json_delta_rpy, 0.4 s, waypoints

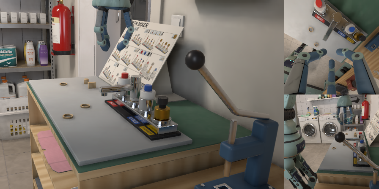R 501 -143 225, 1 0 -100, 10 -99 0, 30, tips 0 -23 146, 20 12 147, -20 12 147. Base. Camera 239 -889 325, 42 86 -28, 91 -42 5

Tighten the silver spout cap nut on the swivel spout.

{"done": true}
